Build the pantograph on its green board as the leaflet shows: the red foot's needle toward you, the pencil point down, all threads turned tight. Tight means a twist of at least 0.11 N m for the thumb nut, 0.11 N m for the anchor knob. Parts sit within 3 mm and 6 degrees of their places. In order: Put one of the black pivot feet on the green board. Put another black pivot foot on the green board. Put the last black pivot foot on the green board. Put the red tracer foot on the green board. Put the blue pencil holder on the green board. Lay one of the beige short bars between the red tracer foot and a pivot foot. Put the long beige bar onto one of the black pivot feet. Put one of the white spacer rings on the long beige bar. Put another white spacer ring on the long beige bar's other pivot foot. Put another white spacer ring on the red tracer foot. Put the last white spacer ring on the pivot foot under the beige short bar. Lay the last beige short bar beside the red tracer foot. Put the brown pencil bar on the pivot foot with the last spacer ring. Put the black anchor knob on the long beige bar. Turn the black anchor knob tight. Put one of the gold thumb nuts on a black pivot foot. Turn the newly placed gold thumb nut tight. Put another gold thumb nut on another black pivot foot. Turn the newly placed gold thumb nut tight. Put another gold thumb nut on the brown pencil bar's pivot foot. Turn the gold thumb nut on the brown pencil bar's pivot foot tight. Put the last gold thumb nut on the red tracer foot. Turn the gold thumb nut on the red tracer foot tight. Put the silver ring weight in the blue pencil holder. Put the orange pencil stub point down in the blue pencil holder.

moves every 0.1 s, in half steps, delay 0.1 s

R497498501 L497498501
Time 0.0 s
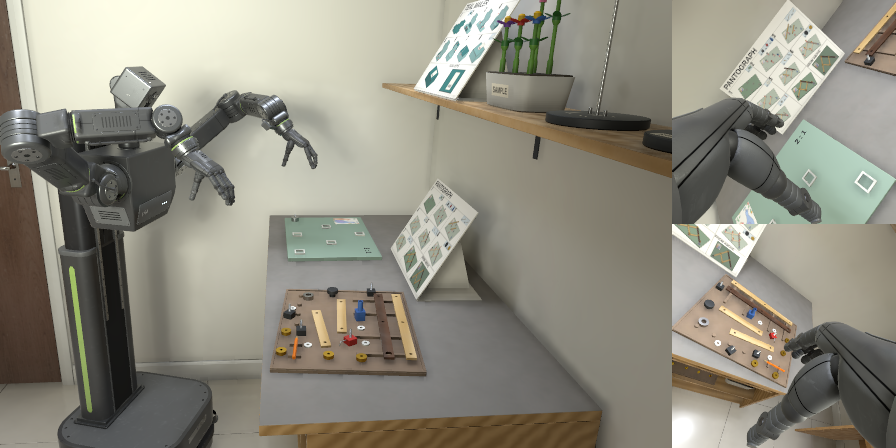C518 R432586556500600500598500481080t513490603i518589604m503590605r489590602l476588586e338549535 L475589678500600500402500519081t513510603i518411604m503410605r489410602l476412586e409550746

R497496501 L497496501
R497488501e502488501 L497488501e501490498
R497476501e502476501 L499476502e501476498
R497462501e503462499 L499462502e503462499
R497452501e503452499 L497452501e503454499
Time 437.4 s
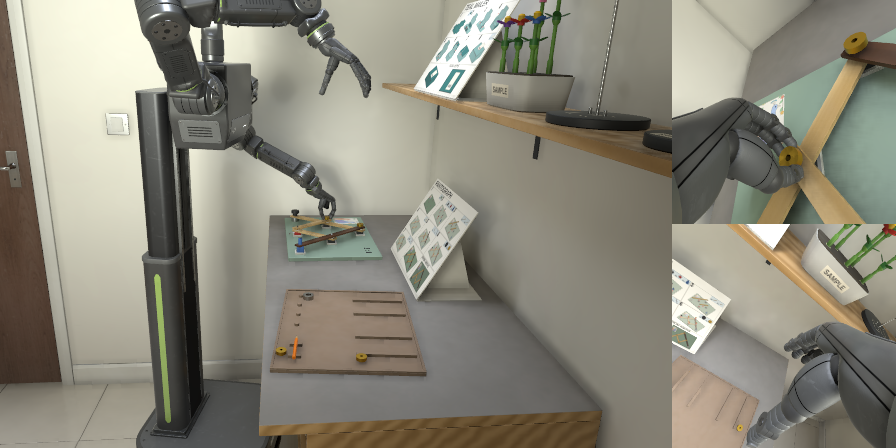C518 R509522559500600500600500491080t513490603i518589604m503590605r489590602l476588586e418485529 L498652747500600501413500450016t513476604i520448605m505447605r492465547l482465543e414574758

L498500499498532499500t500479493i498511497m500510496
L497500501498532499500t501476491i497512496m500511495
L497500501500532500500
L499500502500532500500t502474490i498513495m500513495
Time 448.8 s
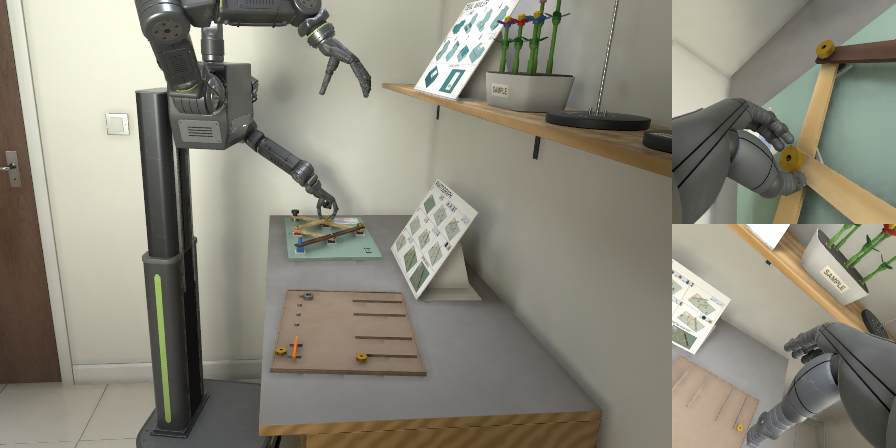C518 R509522560500600500600500491080t513490603i518589604m503590605r489590602l476588586e418485529 L498652746499600501405500470032t512483604i520439606m505438606r492466553l482467546e414570760

Lr500500502l500500501
Ll500500501
Ll500500501
Ll500500501
Ll500500501
L496500500l500500501
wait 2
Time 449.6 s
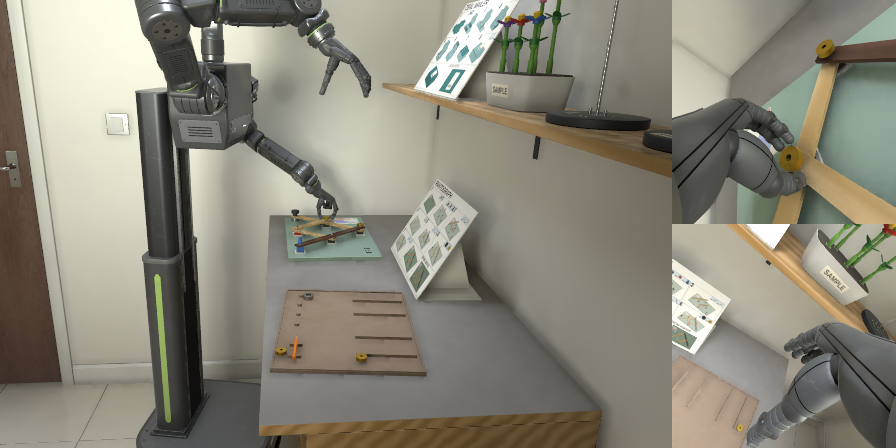C518 R509522560500600500600500491080t513490603i518589604m503590605r489590602l476588586e418485529 L498652746499600501405500470032t512483604i520439606m505438606r492466556l482467549e414570760

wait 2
L497494501
L497468501
L497444501
L498450499
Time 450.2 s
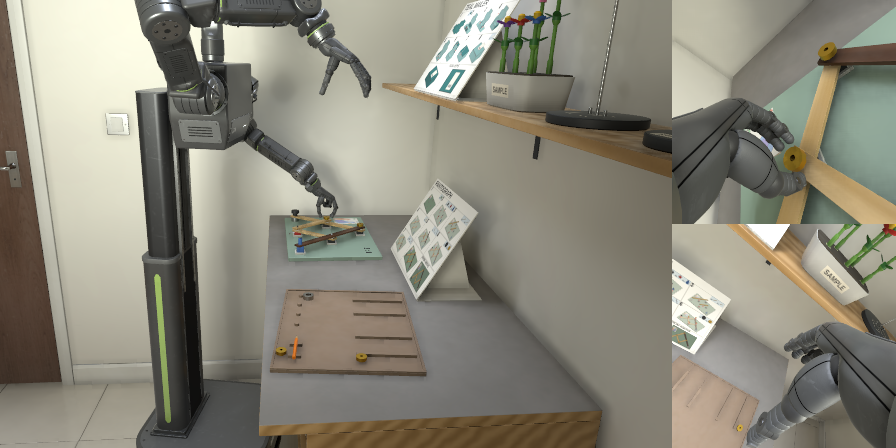C518 R509522560500600500600500491080t513490603i518589604m503590605r489590602l476588586e418485529 L498648747500600501405500470032t512483604i520439606m505438606r492466556l482467549e414567762

hold
hold
hold
hold
B501498499
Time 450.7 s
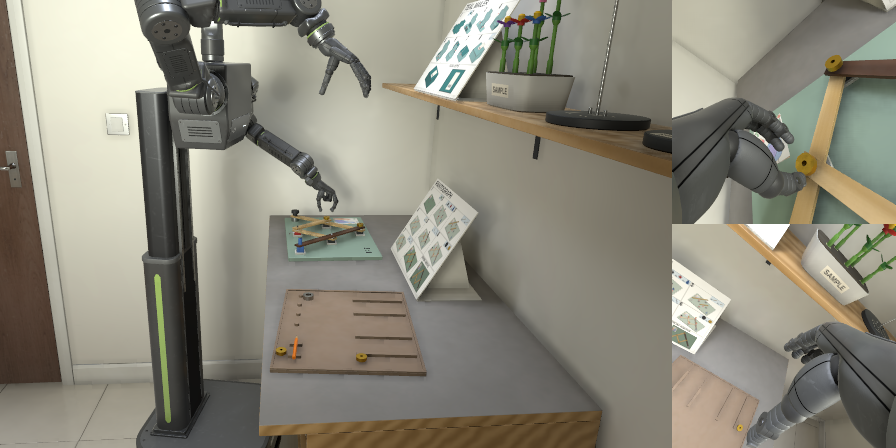C518 R509522560500600500600500491080t513490603i518589604m503590605r489590602l476588586e418485529 L498645746499600501405500470032t512483604i520439606m505438606r492466556l482467549e414565764

B502491497
B505480493
B507470490
B510461486
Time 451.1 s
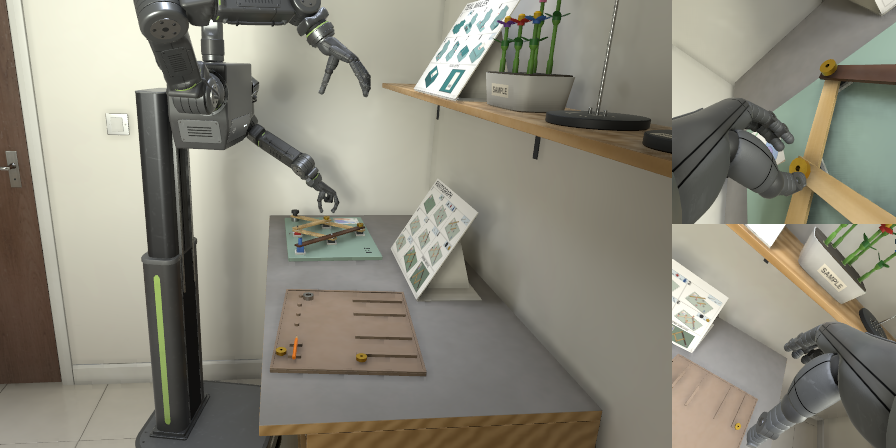C518 R508521557500600499599500490080t513490603i518589604m503590605r489590602l476588586e417485524 L499645743499600500404500471032t512483604i520439606m505438606r492466556l482467549e416565759

B511453483
B513446481
L498498499 B514441480
B514438479
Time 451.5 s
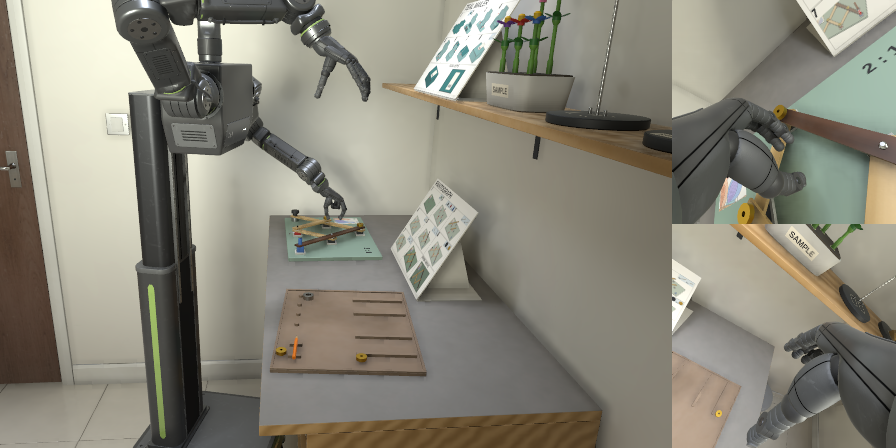C518 R507522529500600500599500485080t513490603i518589604m503590605r489590602l476588586e414485504 L507645717499600501403500476032t512483604i520439606m505438606r492466556l482467549e424565739

B514437478
B514438478
B514440479
B513444480
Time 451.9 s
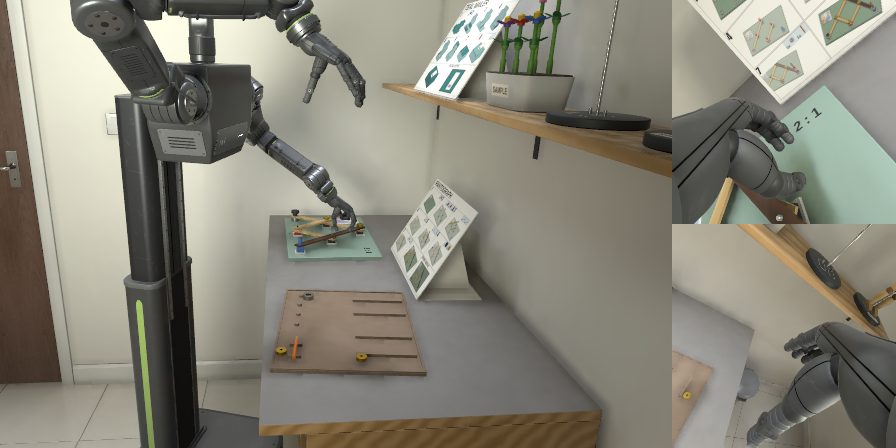C518 R502522496500600500598500478080t513490603i518589604m503590605r489590602l476588586e408485476 L514645682499600501402500482032t512483604i520439606m505438606r492466556l482467549e433565710

B512449482
B511457485
B509465488
B506475491
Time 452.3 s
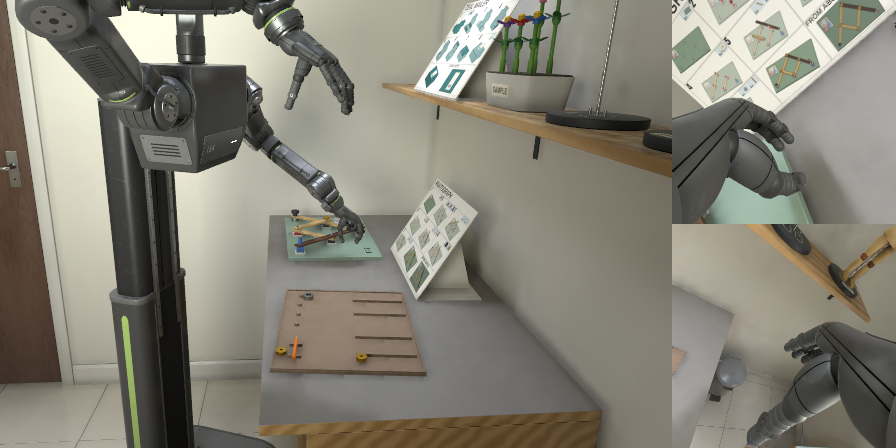C518 R497522467500600500596500473080t513490603i518589604m503590605r489590602l476588586e402485453 L519644653500600501401500487032t512483604i520439606m505438606r492466556l482467549e439565686

B503485495
hold
hold
hold
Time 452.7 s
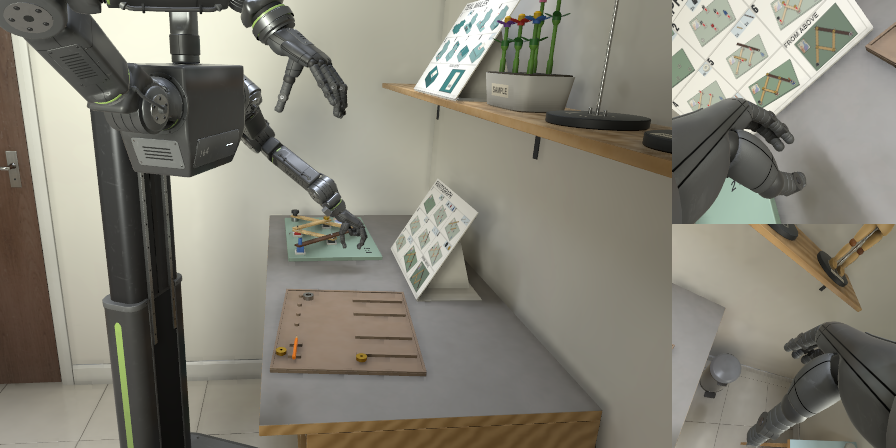C518 R495522458500600500596500472080t513490603i518589604m503590605r489590602l476588586e399485446 L520644643500600501401500489032t512483604i520439606m505438606r492466556l482467549e441565677

hold
hold
hold
hold
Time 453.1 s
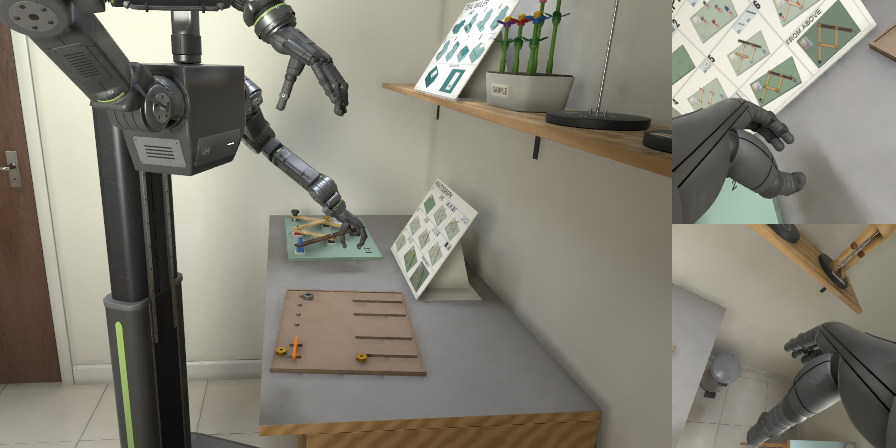C518 R495522459500600500596500472080t513490603i518589604m503590605r489590602l476588586e399485446 L520645645500600501401500489032t512483604i520439606m505438606r492466556l482467549e441565678

hold
hold
hold
hold
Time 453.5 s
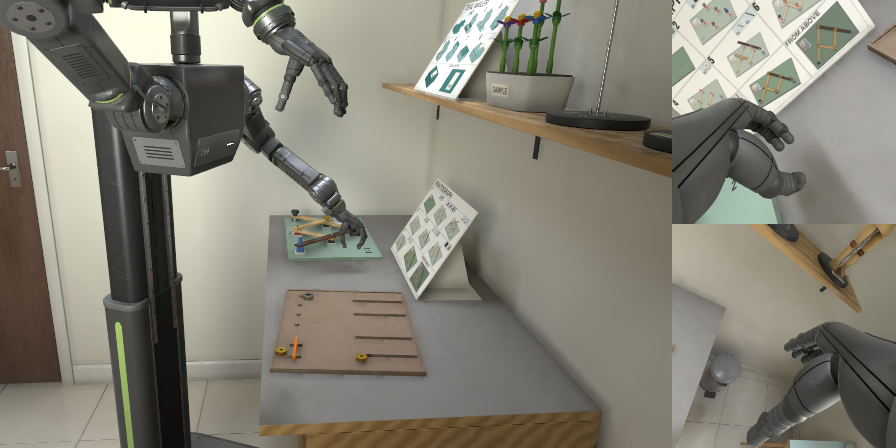C518 R495522459500600500596500472080t513490603i518589604m503590605r489590602l476588586e399485446 L520644644500600501401500489032t512483604i520439606m505438606r492466556l482467549e441565678

hold
L509500461500506500500t501501500i500498500m501499500
L519502421500514500500
L529504377500522500500m500499500
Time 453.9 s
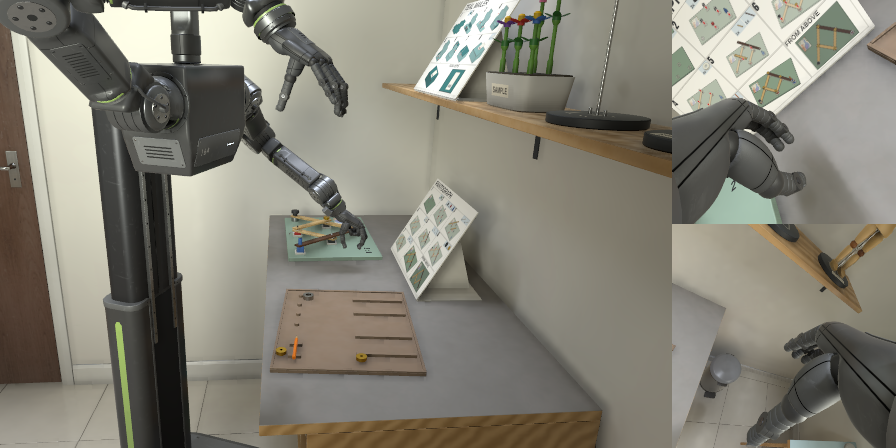C518 R495522459500600500596500472080t513490603i518589604m503590605r489590602l476588586e399485446 L521645643500600501401500490032t512483604i520439606m505438606r492466556l482467549e441566677

L535504355500526500500
L536504342498528499500
L533504336498530499500
L527504334498530499500
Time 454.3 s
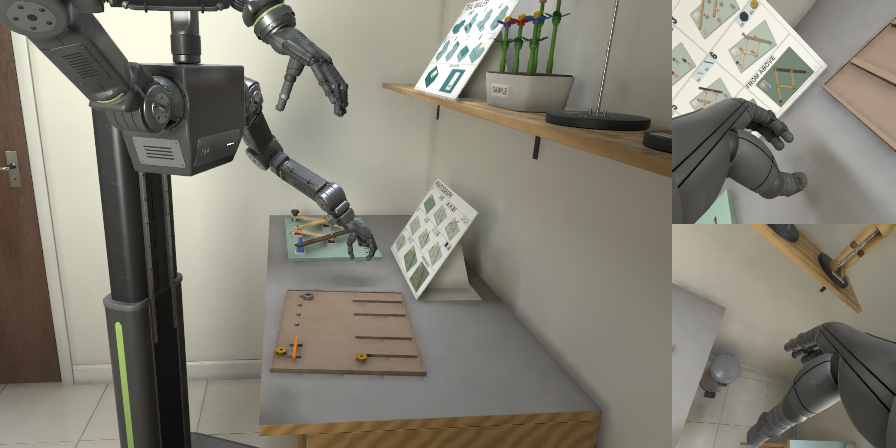C518 R495522459500600500596500472080t513490603i518589604m503590605r489590602l476588586e399485446 L528646616500600502400499506034t513484604i520437606m505437606r492466556l482467549e452582664

L521504336498528499500
L514504336498526499500
L508504335497524501500e549548394
L500504335497524501500
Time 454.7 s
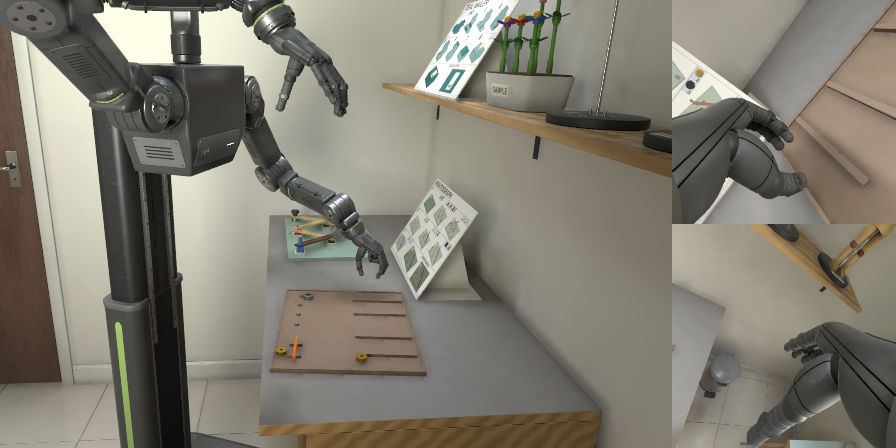C518 R495522459500600500596500472080t513490603i518589604m503590605r489590602l476588586e399485446 L532647590500600501402500521034t513484604i520437606m505437606r492466556l482467549e459591650

L494504334498522499500
L486504336498520499500
L481504337498520499500
L473504338498518499500
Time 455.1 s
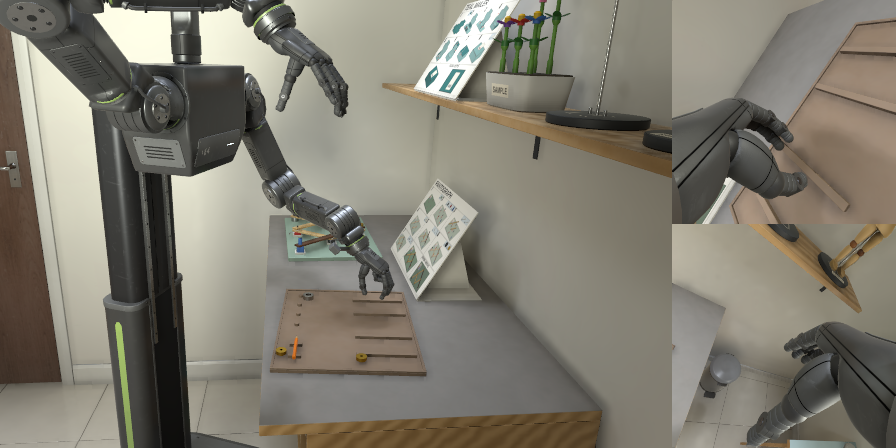C518 R495522459500600500596500472080t513490603i518589604m503590605r489590602l476588586e399485446 L532648556500600501407500536034t513484604i520437606m505437606r492466556l482467549e467599624

L468504339498516499500e518502376
L462504340498516499500
L460504348498514499500
L465510372497512501500e510482394
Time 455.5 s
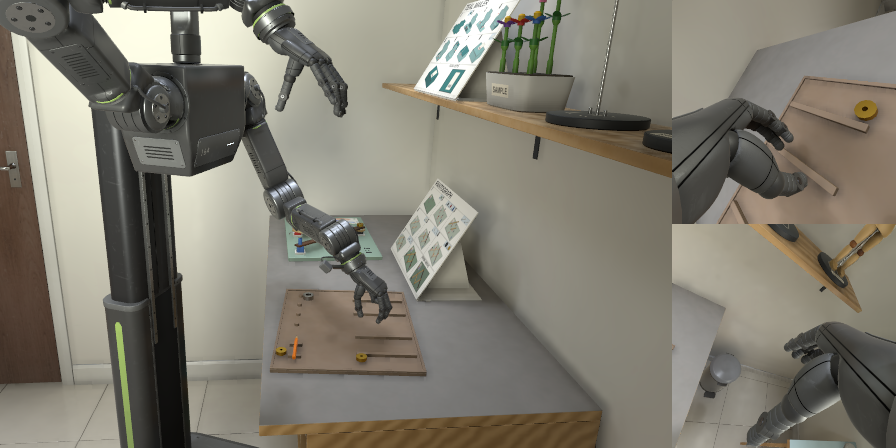C518 R495522458500600500596500472080t513490603i518589604m503590605r489590602l476588586e399485446 L528649530500600501410500544034t513484604i520437606m505437606r492466556l482467549e470599607

L471516404499508502500e517476421
L484514449e518482457
L492506482e510490483
hold
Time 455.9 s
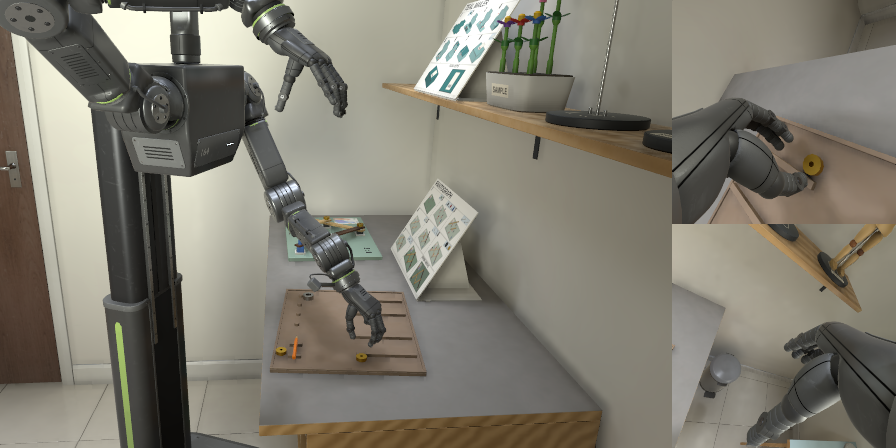C518 R495522458500600500596500472080t513490603i518589604m503590605r489590602l476588586e399485446 L523651511500600501413500550034t513484604i520437606m505437606r492466556l482467549e472596591

hold
L498498503498500499500
hold
hold
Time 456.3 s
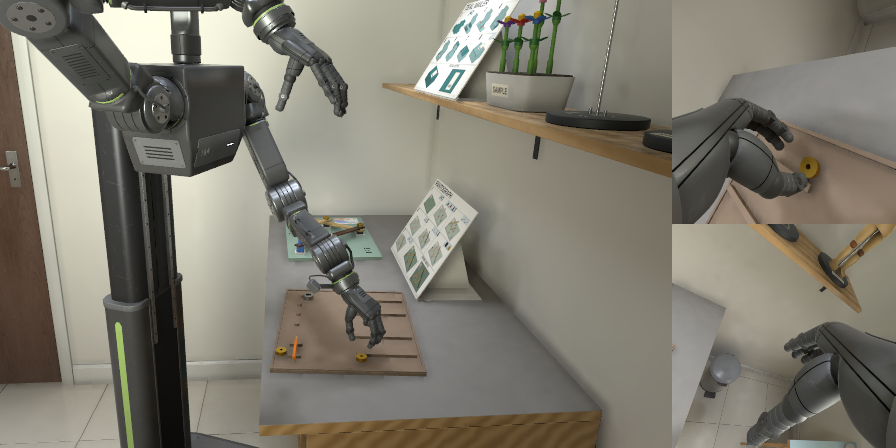C518 R495522459500600500596500472080t513490603i518589604m503590605r489590602l476588586e399485446 L523652510500600500413500550034t513484604i520437606m505437606r492466556l482467549e473595591

hold
hold
L500500504
hold
L500500504
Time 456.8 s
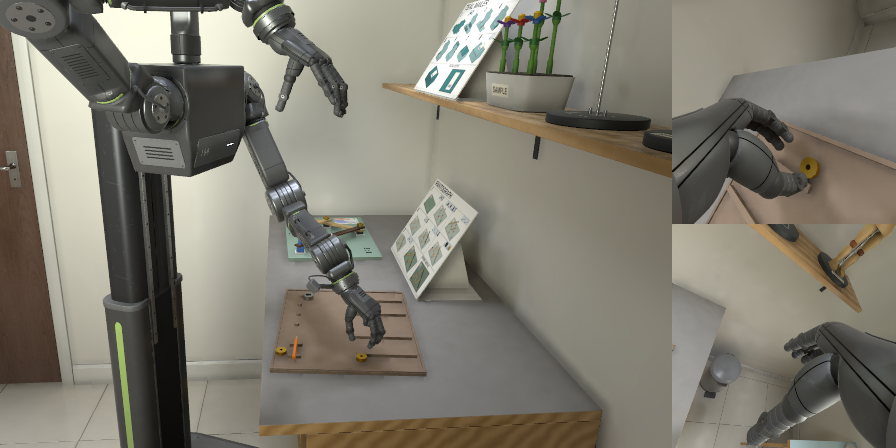C518 R495522459500600500596500472080t513490603i518589604m503590605r489590602l476588586e399485446 L523652510500600500413500550034t513484604i520437606m505437606r492466556l482467549e473596591

hold
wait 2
L499524502e512492495
L499548502e521486492
L500556504e525482489
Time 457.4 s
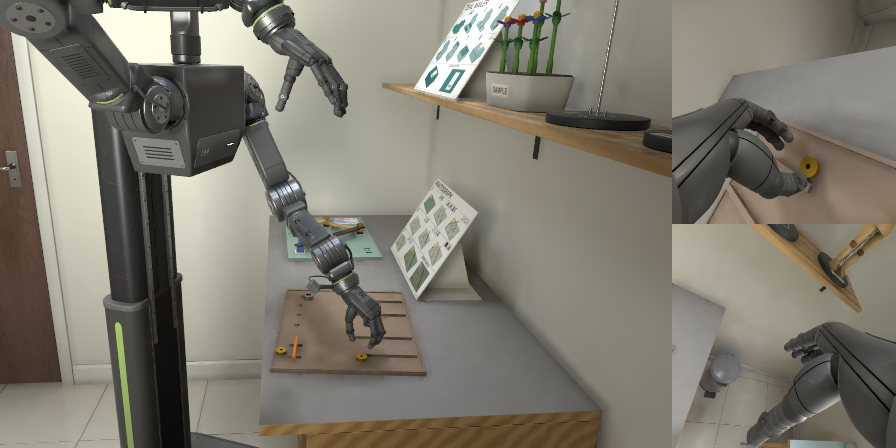C518 R495522459500600500596500472080t513490603i518589604m503590605r489590602l476588586e399485446 L523653510500600500413500550034t513484604i520437606m505437606r492466556l482467549e473595591

L500544504e521484489
L501524503
hold
hold
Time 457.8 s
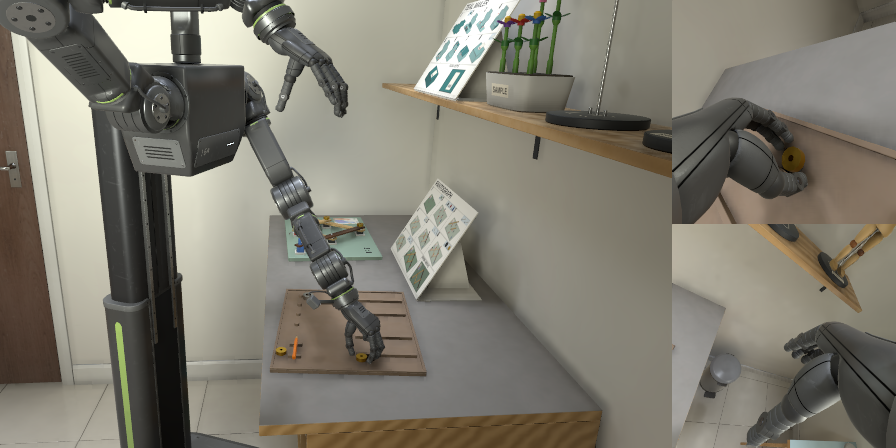C518 R495522458500600500596500472080t513490603i518589604m503590605r489590602l476588586e399485446 L523662511500600500413500550034t513484604i520437606m505437606r492466556l482467549e477593589

L498498503
hold
Lt500497500i500504500m500503500
Lt500495500i500506500m500506500
Lt500495500i500506500
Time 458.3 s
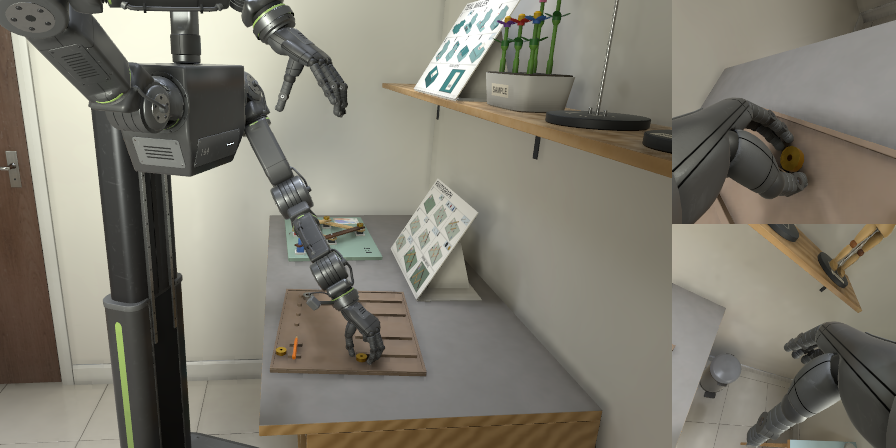C518 R495522459500600500596500472080t513490603i518589604m503590605r489590602l476588586e399485446 L523662511500600500413500550033t513484604i520438606m505438606r492466556l482467549e477593590

Lt500495500i500506500m500506500
Lt500496500i500506500m500506500
Lt500496500i500507500m500506500
Lt500500499i500502499m500501499
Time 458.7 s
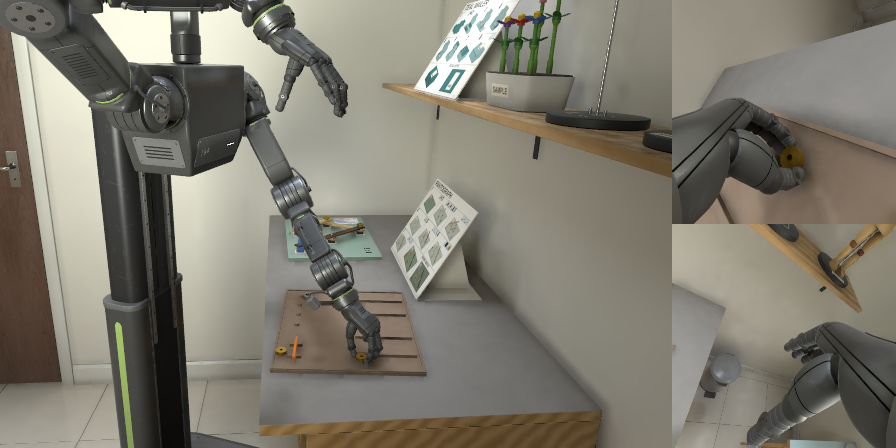C518 R495522458500600500596500472080t513490603i518589604m503590605r489590602l476588586e399485446 L523662511500600500413500550020t513478605i520446606m505446606r492466556l482467549e477593590

Lt500493498i499503498m500502498r500500499
Lt501486496i499505498m500504497r500500497l501500498
Lt501484496i499507498m500506498
L499496502m500507498
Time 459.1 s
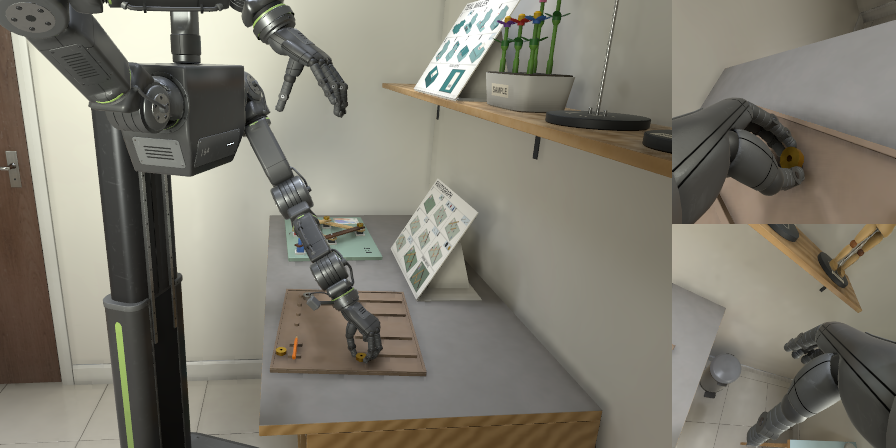C518 R495522458500600500596500472080t513490603i518589604m503590605r489590602l476588586e399485446 L523662511500600500413500550018t513477604i520447605m505446605r492466554l482467548e477593590

L499482502r500500498l500500498
L499466502i498508498m500508497r500500498
L498448503r500500498l500500498
L498444503
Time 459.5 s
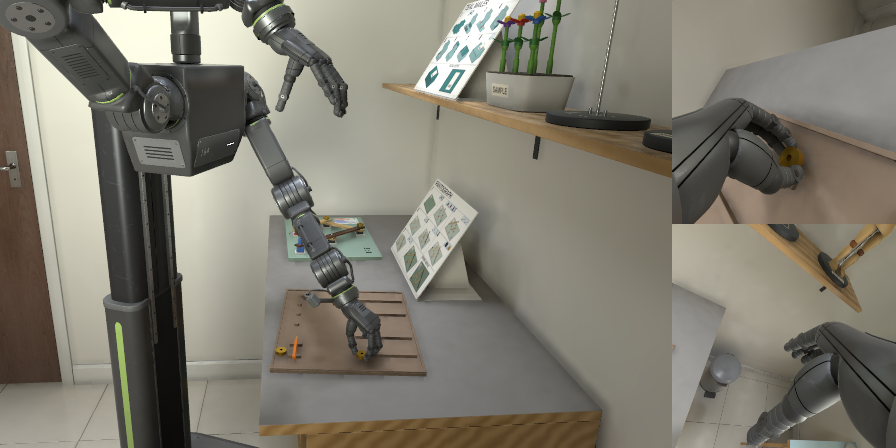C518 R495522458500600500596500472080t513490603i518589604m503590605r489590602l476588586e399485446 L523659511500600500413500550017t513476604i520447605m505446605r492466552l482467546e477593591

L500458504r500500498l500499498
L499478502
hold
Lt502486496r500499498l500499499
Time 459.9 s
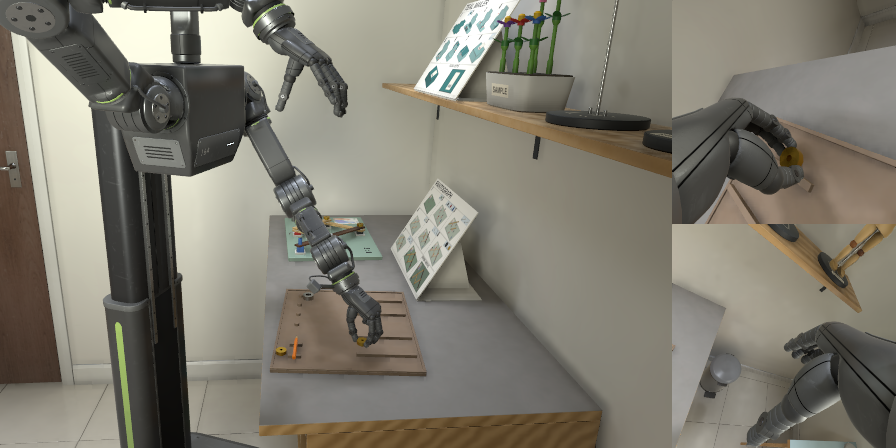C518 R495522459500600500596500472080t513490603i518589604m503590605r489590602l476588586e399485446 L523652511500600500413500550017t513477604i520447606m506446605r492466550l482466544e478593593

hold
Le509494501
Le533480503
L499498502e555464505
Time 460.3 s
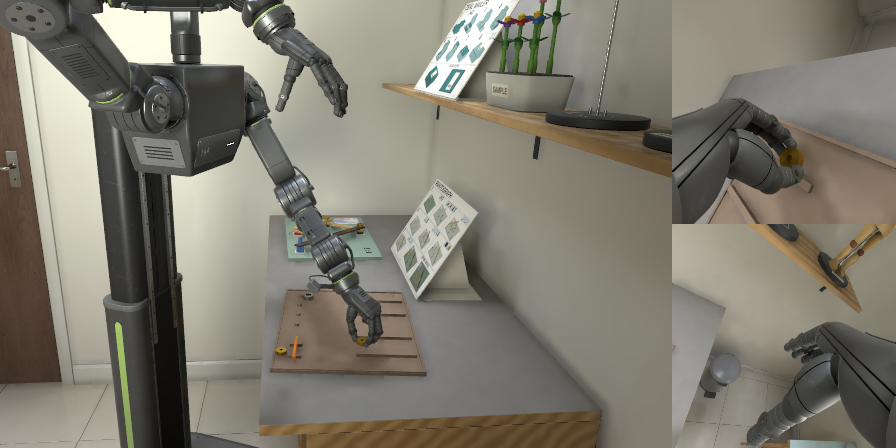C518 R495522458500600500596500472080t513490603i518589604m503590605r489590602l476588586e399485446 L523652511500600500413500550017t513477604i520447606m506447605r492466548l482465543e479593593

Le567450500
Lt501486496m499507497r500499499l500500499e568442496
Le564438489
Le560434482
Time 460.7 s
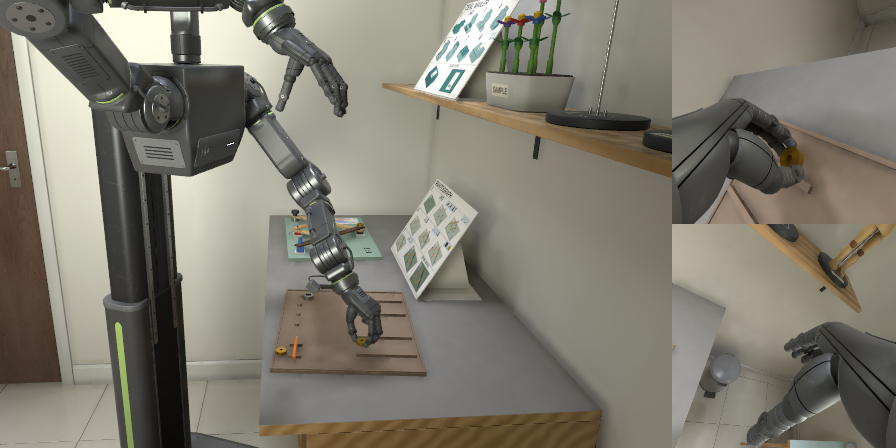C518 R495522459500600500596500472080t513490603i518589604m503590605r489590602l476588586e399485446 L523652510501600500413501550017t513477604i520447606m505447605r492465547l482465543e492582593

Le555430474
Le547428468
Le540426461
L498498503501502503500e530426453
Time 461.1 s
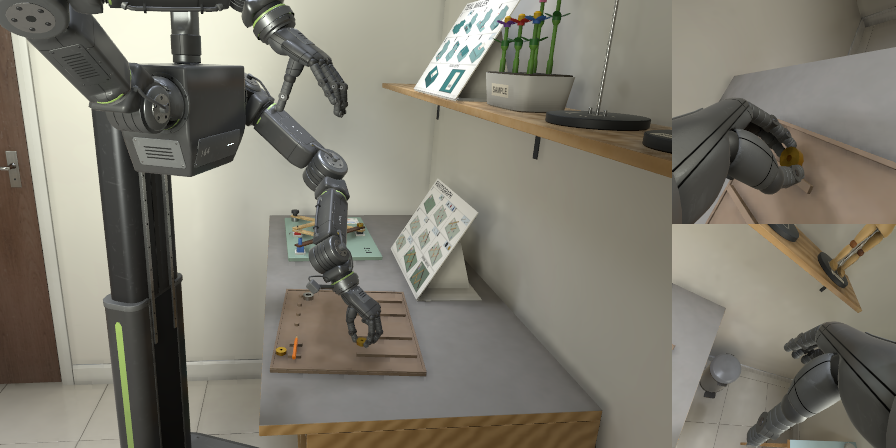C518 R495522458500600500596500472080t513490603i518589604m503590605r489590602l476588586e399485446 L523652510501600500413501550017t513477604i519447606m505447605r492465547l482465542e499573590

L500498504e519442460
Le510466476
Lt500486496m500506498r499499500
hold
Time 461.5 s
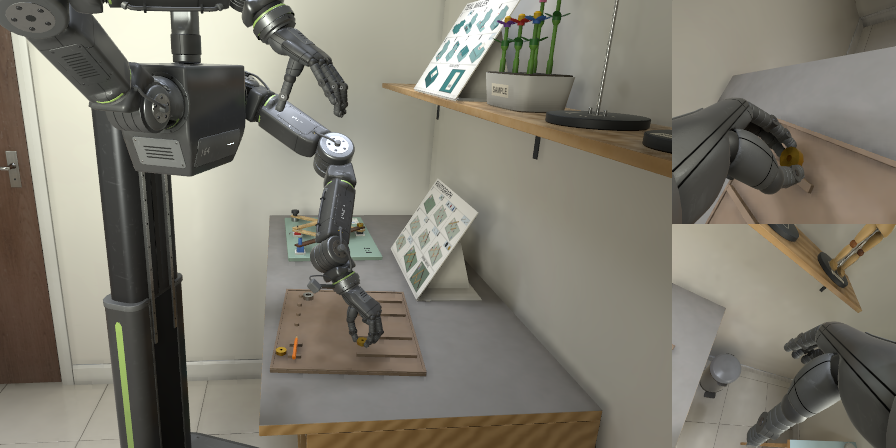C518 R495522458500600500596500472080t513490603i518589604m503590605r489590602l476588586e399485446 L523652511500600500414500550017t513477604i519447606m505447605r492465547l482465542e503563584

hold
hold
L504466516500494500500e513492524
L512436535500488500500e529478550
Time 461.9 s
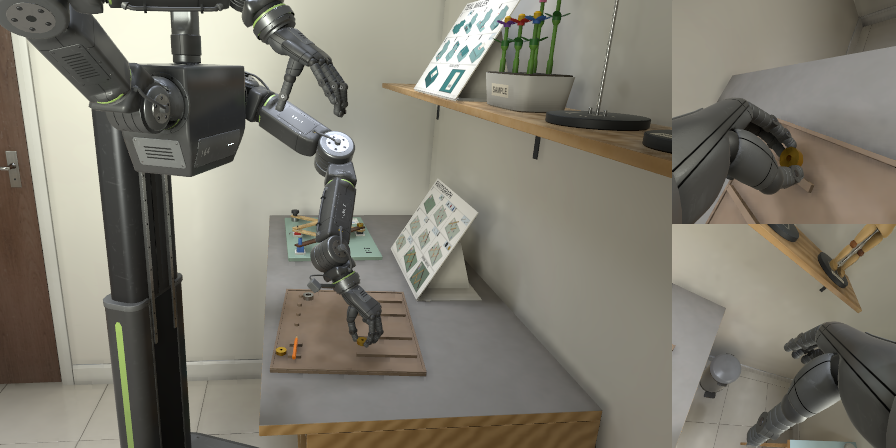C518 R495522459500600500596500472080t513490603i518589604m503590605r489590602l476588586e399485446 L523652511500600500414500550017t513477604i519447606m505446605r491464547l481465542e504562584

L533432578498474499500e539472579
L549452617498462499500e535474598
L560472645500450500500e527480607
L563482656500446500500e519482609
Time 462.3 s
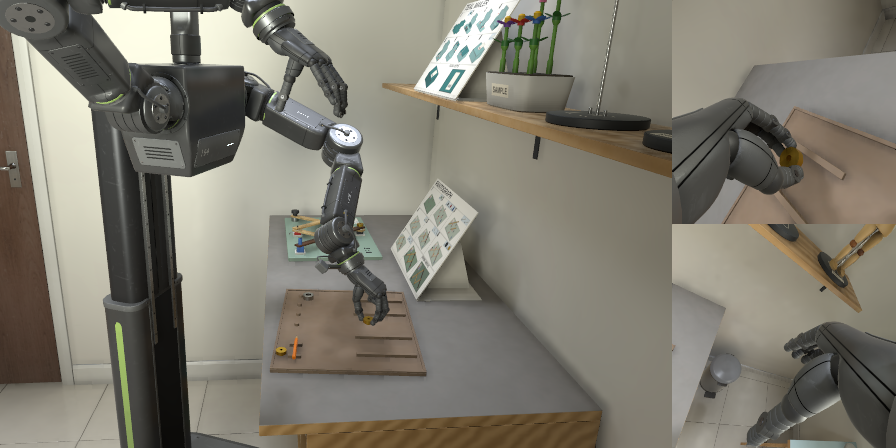C518 R495522458500600500596500472080t513490603i518589604m503590605r489590602l476588586e399485446 L528642522500600499408500538017t513477604i519447606m505446605r491464547l481465542e509558596

L559486659500446500500e510484608
L555488661500444500500e503484609
L547488663500444500500e499478599
L543490666500442500500e494474596
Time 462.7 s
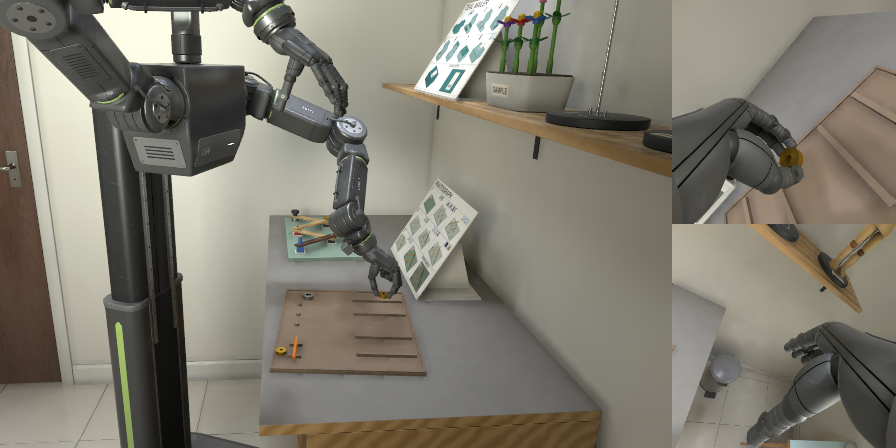C518 R495522459500600500596500472080t513490603i518589604m503590605r489590602l476588586e399485446 L538639549500600499400500506017t513477604i519447606m505446605r491464547l481465542e511555616

L538488667500442500500e487474597
L535488668500442500500e479476597
L528490668501442498500e473482593
L523490669501442498500e467480590
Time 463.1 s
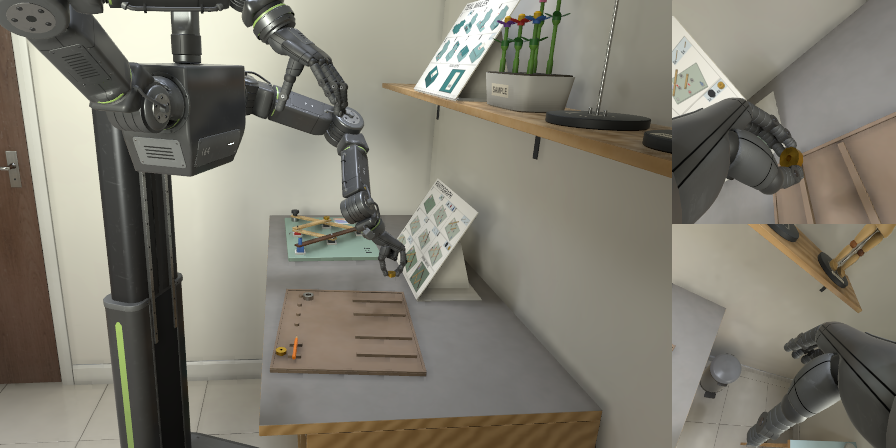C518 R495522459500600500596500472080t513490603i518589604m503590605r489590602l476588586e399485446 L545637578501600498404500471017t513477604i519447606m505446605r491464547l481465542e509551634

L515490670500442500500e463480585
L511488669500442500500e462476580
L505488668500442500500
L499488667501442498500
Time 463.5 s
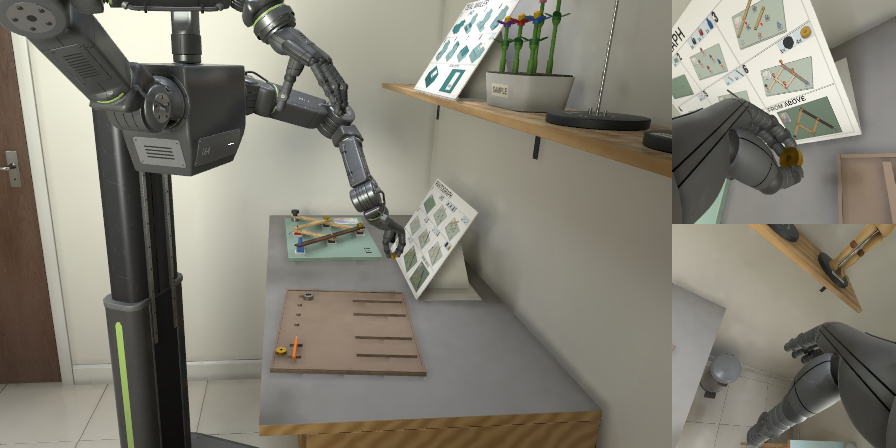C518 R495522459500600500596500472080t513490603i518589604m503590605r489590602l476588586e399485446 L548636608502600498420500439017t513477604i519447606m505446605r491464547l481465542e502547650

L491488667501442498500
L487488667503442499500
L482488666502442501500e451478555
L479488664501444498500e456478546
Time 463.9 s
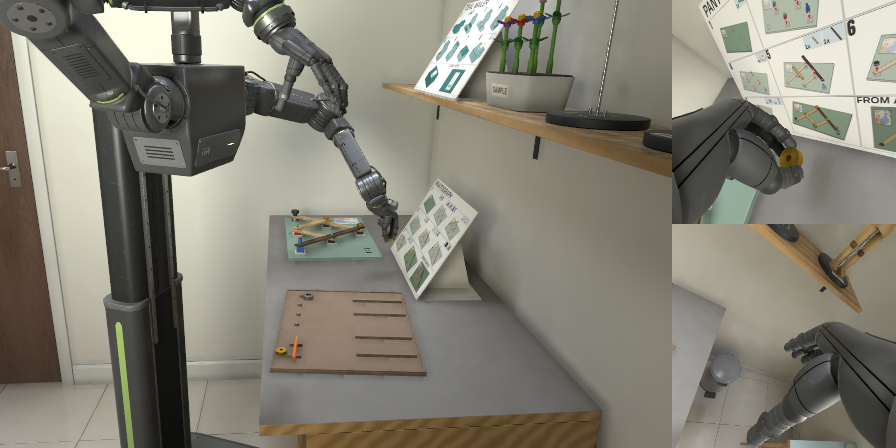C518 R495522459500600500596500472080t513490603i518589604m503590605r489590602l476588586e399485446 L547634642503600499451500413017t513477604i519447606m505446605r491464547l481465542e491543665

L478488659501446498500
L477488652501450498500
L479490625500458500500
L483490595500468500500
